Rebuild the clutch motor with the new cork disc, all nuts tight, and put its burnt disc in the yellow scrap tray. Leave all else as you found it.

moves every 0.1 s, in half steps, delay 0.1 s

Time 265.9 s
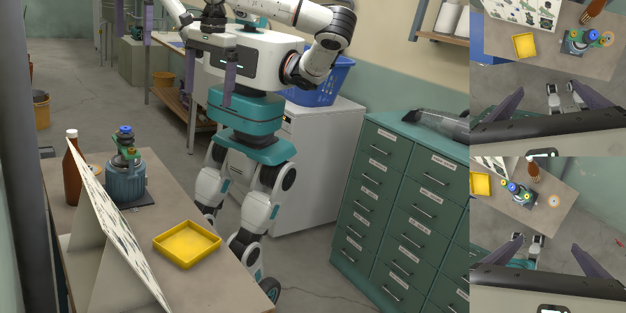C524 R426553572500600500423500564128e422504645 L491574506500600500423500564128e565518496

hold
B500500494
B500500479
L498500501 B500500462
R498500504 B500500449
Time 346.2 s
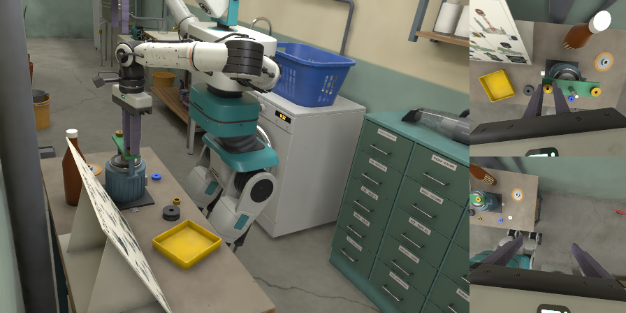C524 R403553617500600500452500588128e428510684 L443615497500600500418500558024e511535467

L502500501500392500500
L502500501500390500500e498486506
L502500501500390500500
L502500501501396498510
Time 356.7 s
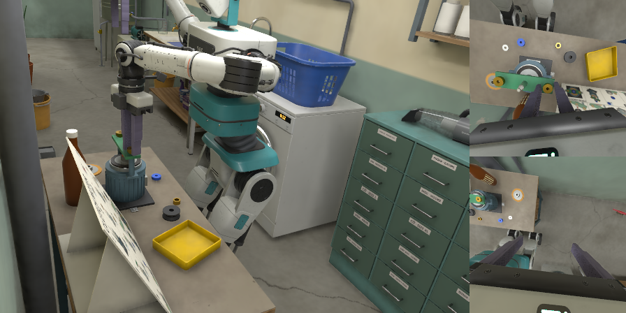C524 R403553617500600500452500588128e428510684 L443614497500600500564500423033e510545464

L500502500500604500467
L500500500500574500500
L500500500500542500500
L500500500502518501500
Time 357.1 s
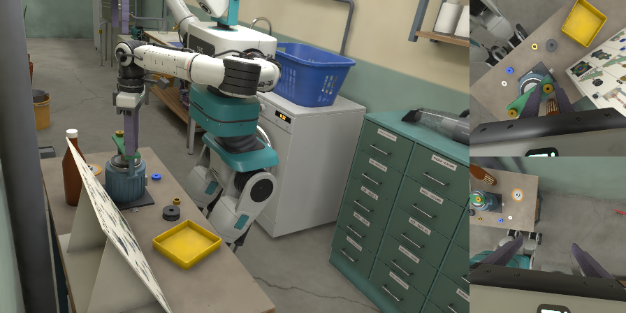C524 R403553617500600500452500588128e428510684 L443614497500600500497500400033e510546464

L500500500
L500500500500500500500
hold
hold
hold
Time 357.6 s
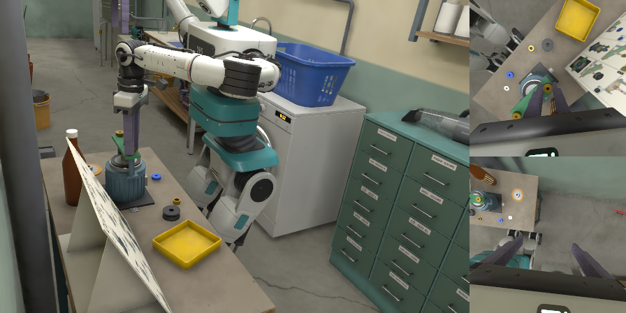C524 R403553617500600500452500588128e428510684 L443614497500600500489500401024e510546464

L500500500500472500500
L500500500500442500500e498490503
L500500500500420500500
L500500500500404500500
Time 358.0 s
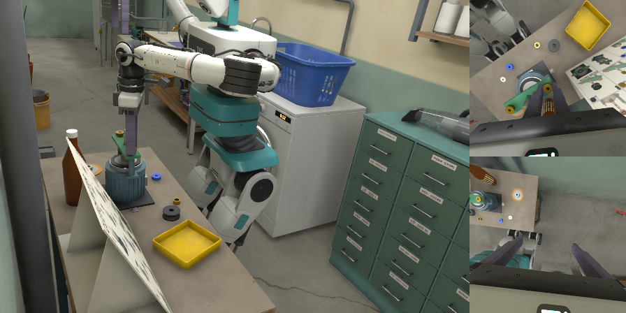C524 R403553617500600500452500588128e428510684 L443614497500600500527500404024e511545464

L500500500500394500500e502492501
L500500500500392500500
L500500500500394500500
L500500500500394500500e498490503
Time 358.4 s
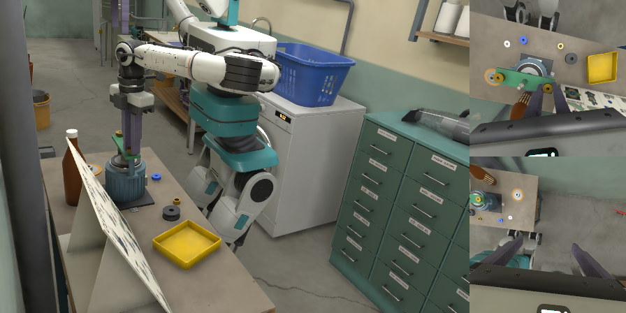C524 R403553617500600500452500588128e428510684 L443614497500600500588500453024e511544464

L500500500500394500500
L500500500500394500500
L500500500500394500500e500488503
L500500500500394500500
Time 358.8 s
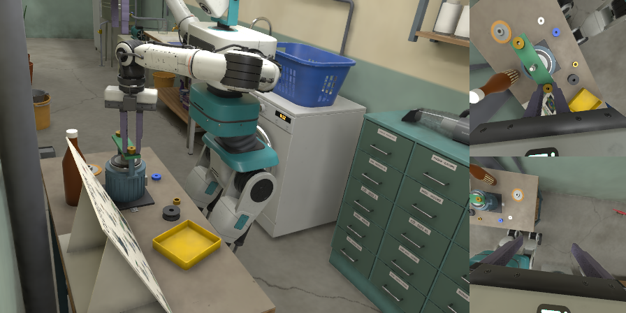C524 R403553617500600500452500588128e428510684 L443614497500600500595500531024e511542465

L500500500500394500500
L500500500500392500500e496488505
L500500500500392500500
L500500500500394500500
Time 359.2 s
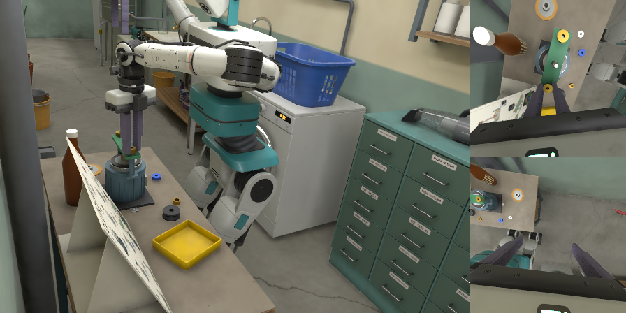C524 R403553617500600500452500588128e428510684 L443614497500600500542500591024e511540465

L500500500500394500500e499488504
L500500500500394500500
L500500500500394500500
L500500500500394500500e498490503
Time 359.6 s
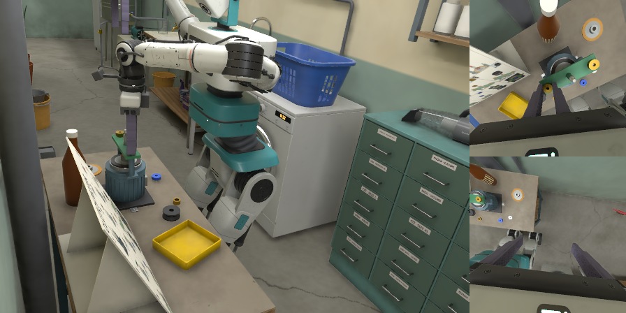C524 R403553617500600500452500588128e428510684 L443614497500600500473500596024e511538466

L500498500500392500500
L500498500500392500500e498484506
L500498500500394500500
L500496500500394500500
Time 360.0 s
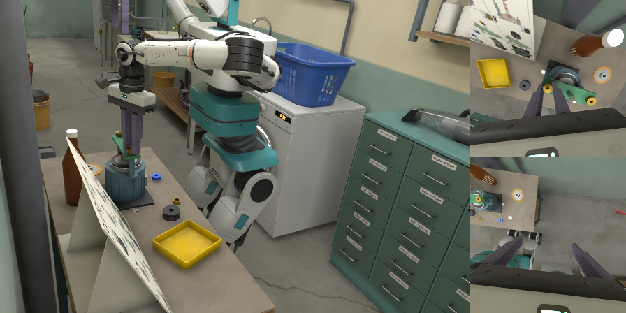C524 R403553617500600500452500588128e428510684 L443614497500600500412500547024e511535467

L500496500500394500500e501484506
L500494500500394500500
L500494500500394500500
L500494500500400500500e500484507
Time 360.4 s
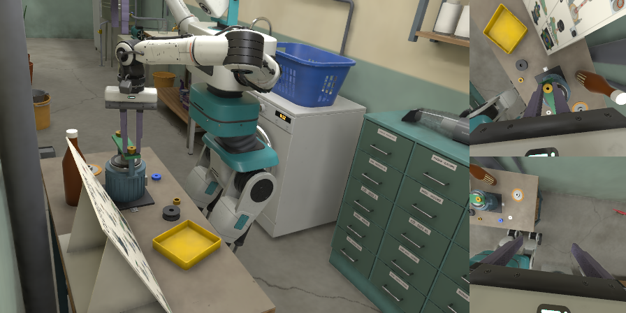C524 R403553617500600500452500588128e428510684 L443614497500600500409500459024e511532468

L500494500500438500500
L500494500500478500500
hold
hold
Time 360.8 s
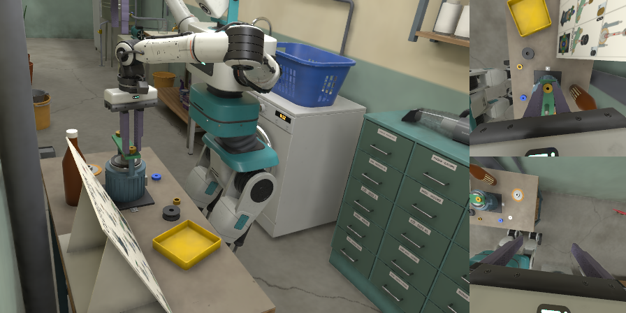C524 R403553616500600500452500588128e428510684 L443614497500600500424500435024e511531469

L500500500500500500500
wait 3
L500500500500500500510
L500500500500500500509
hold
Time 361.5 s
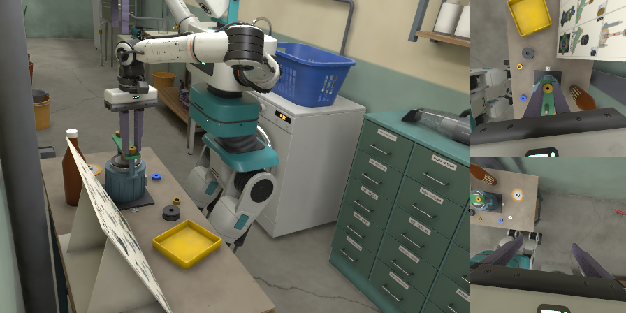C524 R403553617500600500452500588128e428510684 L443614497500600500424500435024e511531469

hold
hold
hold
L502500501500504500500
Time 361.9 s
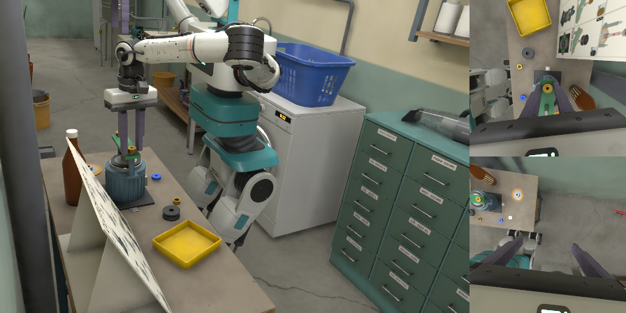C524 R403553617500600500452500588128e428510684 L443614497500600500424500435033e511531469

L502498501500538500500
L500496500500580500500
L498498499500604500500e501512496
L500500500500608500500
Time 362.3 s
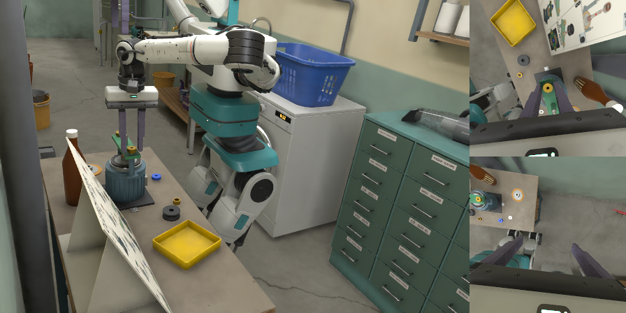C524 R403553617500600500452500588128e428510684 L443613497500600500404500470033e511532468

L500500500500610500500
L500500500500610500500e498510496
L501500498500608500500
L500500500500610500500
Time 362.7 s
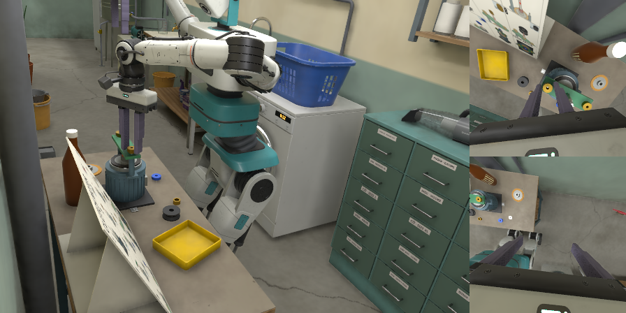C524 R403553617500600500452500588128e428510684 L443613497500600500420500559033e511536467

L500502500500610500500e496510499
L500502500500610500500
L500500500500610500500
L500500500500608500500e500508497
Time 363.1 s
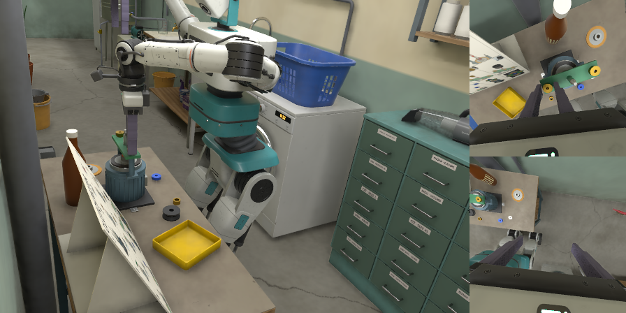C524 R403553617500600500452500588128e428510684 L443614497500600500480500598033e511538466

L500500500500608500500
L500500500500610500500
L500502500500610500500e502508497
L500502500499610502500
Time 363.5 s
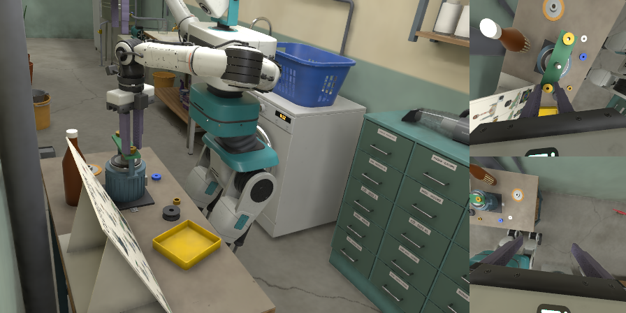C524 R403553617500600500452500588128e428510684 L443614497500600501559499581033e511541465

L500500500499610502500
L500500500500608500500e498508499
L500500500500608500500
L500500500500610500500
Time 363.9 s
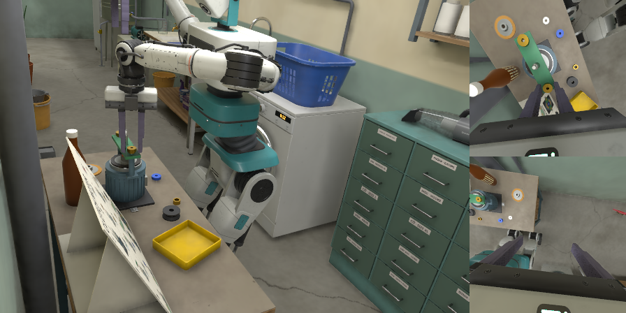C524 R403553617500600500452500588128e428510684 L443614497500600500600500500033e511543465

L500500500500610500500e498506499
L500500500500610500500
L500502500500610500500
L500502500500608500500e501506498
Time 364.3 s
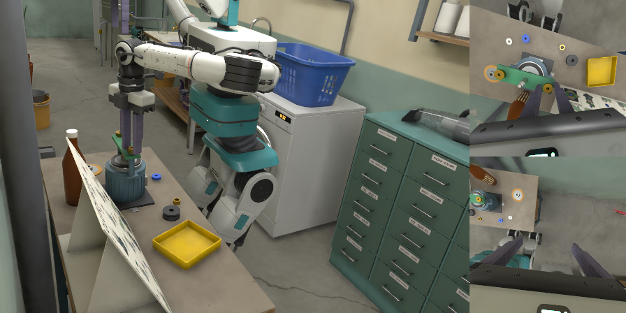C524 R403553617500600500452500588128e428510684 L443614497500600500574500433033e511544464

L500500500500608500500
L500500500500608500467
L500500500500582500500e501502498
L500500500500548500500
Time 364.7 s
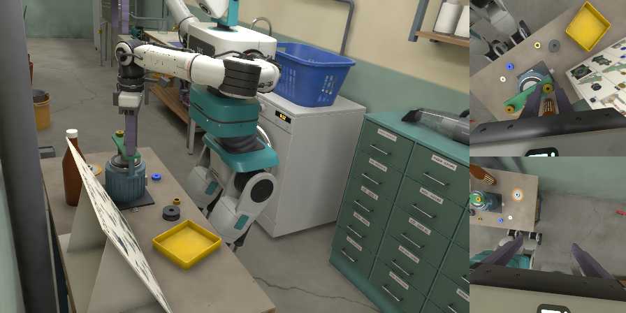C524 R403553617500600500452500588128e428510684 L443614497500600500499500400033e510546464

L500500500500522500500
hold
hold
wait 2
L500500500500472500500
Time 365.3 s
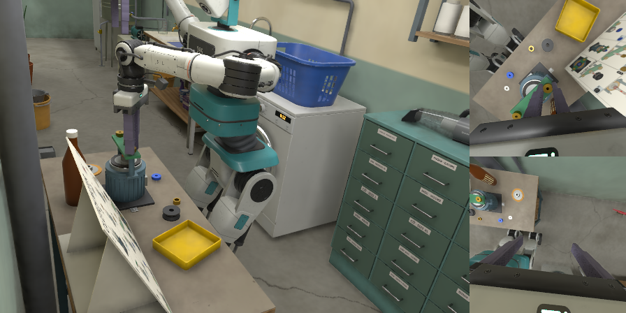C524 R403553617500600500452500588128e428510684 L443614497500600500489500401023e510546464

L500500500500442500500
L500500500500420500500e502492501
L500500500500404500500
L500500500500396500500
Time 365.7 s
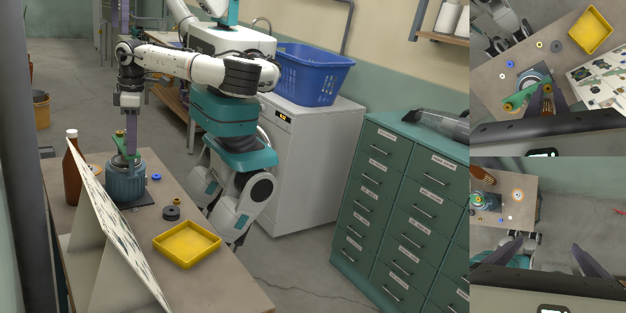C524 R403553617500600500452500588128e428510684 L443614497500600500536500407023e510545464

L500500500500392500500e500488503
L500500500500392500500
L500500500500394500500
L500500500500394500500
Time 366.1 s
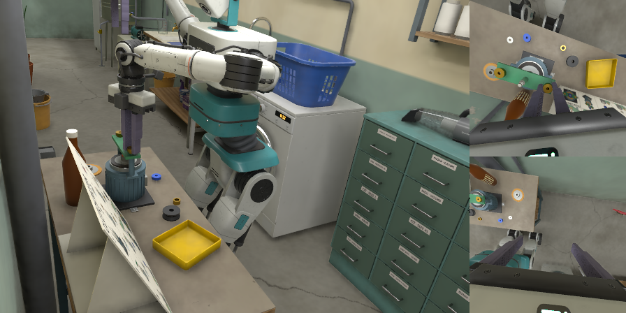C524 R403553617500600500452500588128e428510684 L443614497500600500588500453023e511544465

L500500500500394500500e500488503
L500500500500394500500
L500500500500394500500
L500500500500394500500e500490503
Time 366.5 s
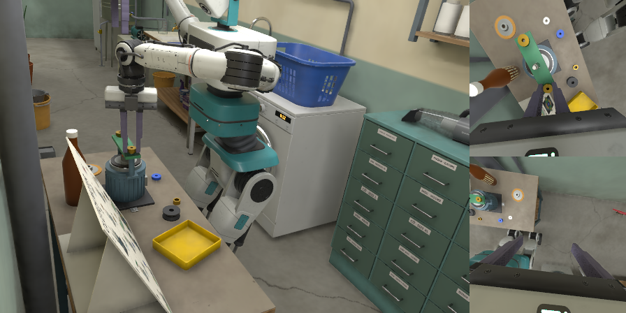C524 R403553617500600500452500588128e428510684 L443614497500600500595500531023e511542465

L500500500498392499500
L500500500498392499500
L500500500500394500500e500488503
L500500500500394500500
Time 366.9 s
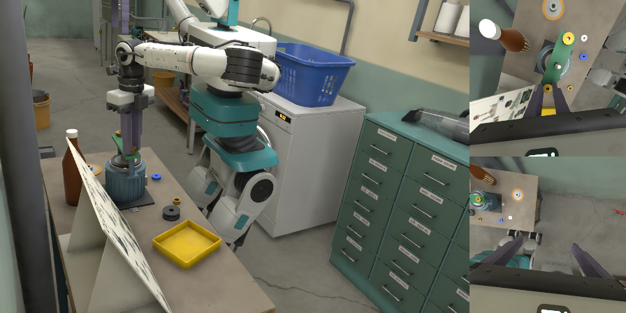C524 R403553617500600500452500588128e428510684 L443614497500600500542500591023e511540465

L500500500500394500500
L500500500500394500500e499488504
L500500500500394500500
L500498500500394500500
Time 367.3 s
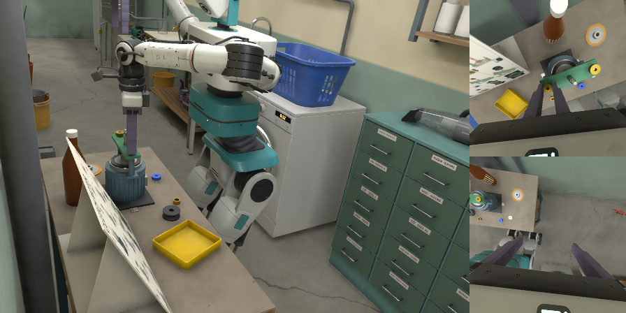C524 R403553617500600500452500588128e428510684 L443614497500600500464500593023e511538466

L500498500500392500500e499486504
L500498500500392500500
L500496500500394500500
L500496500500394500500e500484507
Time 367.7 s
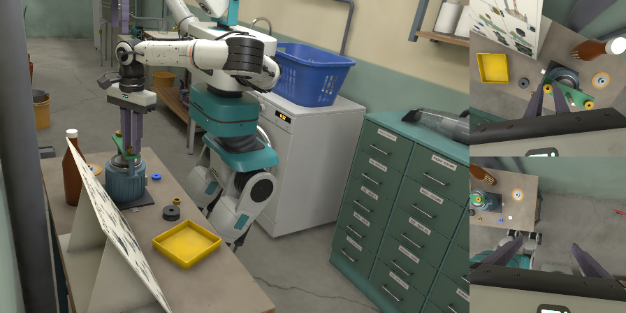C524 R403553617500600500452500588128e428510684 L443614497500600500404500528023e511535467

L500494500500394500500
L500494500500394500500
L500494500500400500500e500482507
L500494500500438500500
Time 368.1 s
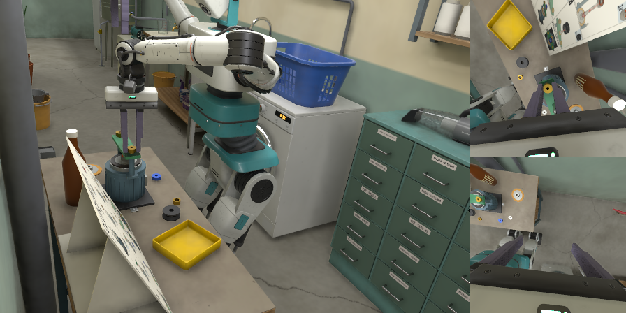C524 R403553616500600500452500588128e428510683 L443614497500600500413500451023e511532468

L500494500500478500500
hold
hold
L500500500
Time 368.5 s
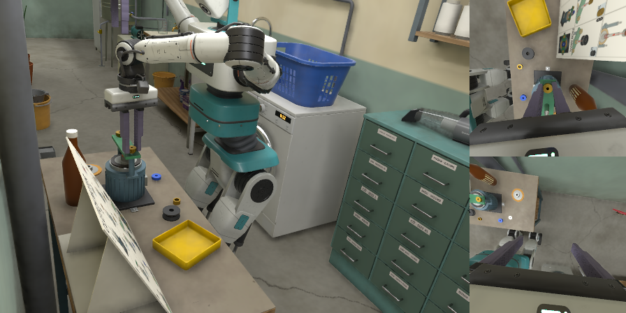C524 R403553616500600500452500588128e428510683 L443614497500600500424500435023e511531469

hold
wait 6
L500500500500500500510
hold
hold
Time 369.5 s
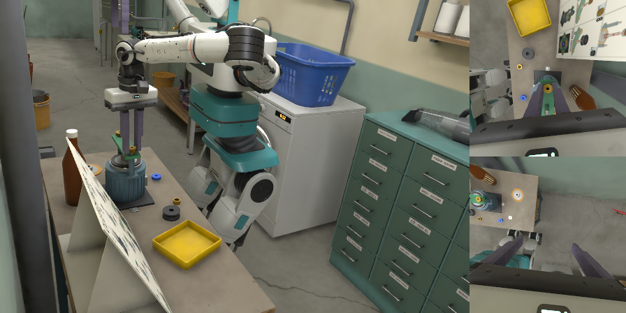C524 R403553617500600500452500588128e428510684 L443614497500600500424500435023e511531469

hold
hold
L500498500500530500500
L500496500500574500500
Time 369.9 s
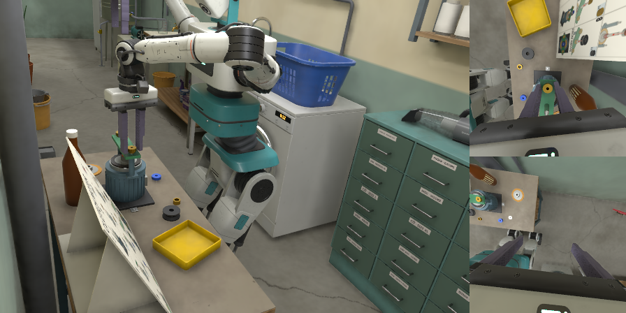C524 R403553617500600500452500588128e428510684 L443613497500600500418500443033e511532468

L500498500500600500500e501512496
L500500500500608500500
L500500500501610498500
L500500500501608498500e498510496
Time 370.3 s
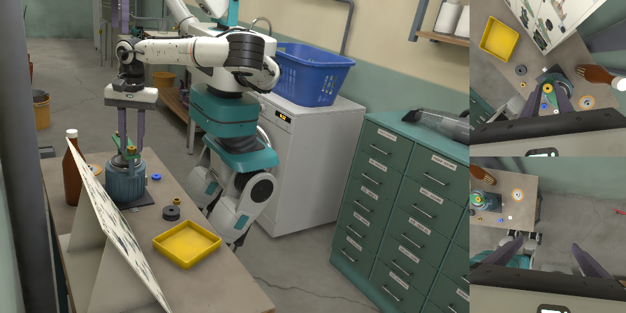C524 R403553617500600500452500588128e428510683 L443613497500600500402500518033e511535467

L500500500500608500500
L500500500499610502500
L500500500500610500500e500510497
L500500500500610500500
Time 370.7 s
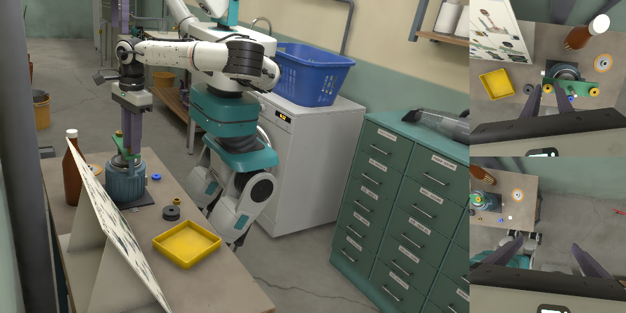C524 R403553617500600500452500588128e428510684 L443613497500600500439500579033e511537466

L500500500500610500500
L502502501500610500500e500508497
L500502500500608500500
L500500500500608500500
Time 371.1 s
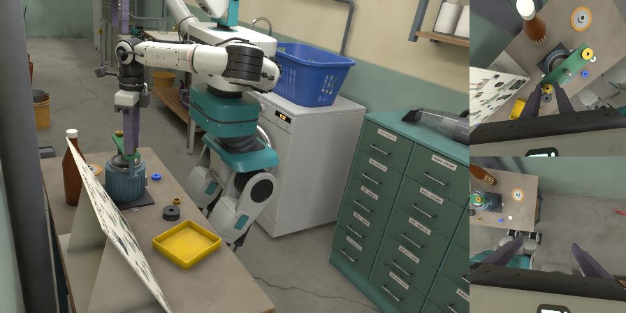C524 R403553616500600500452500588128e428510683 L443613497500600500518500598033e511539466

L500500500500610500500e498508499
L500500500500610500500
L500500500500610500500
L500502500500608500500e500508497
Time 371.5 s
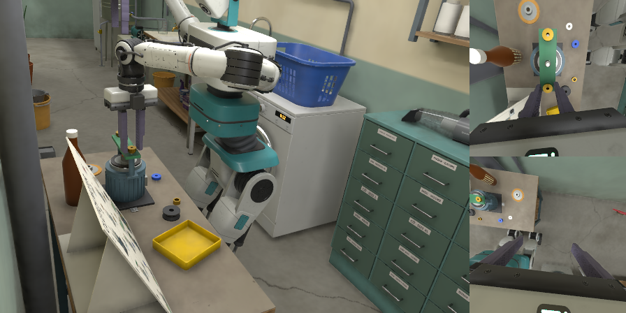C524 R403553617500600500452500588128e428510683 L443613497500600500590500544033e511542465

L500500500500608500500
L500500500500610500500
L500502500500610500500e501506498
L500502500502610501500
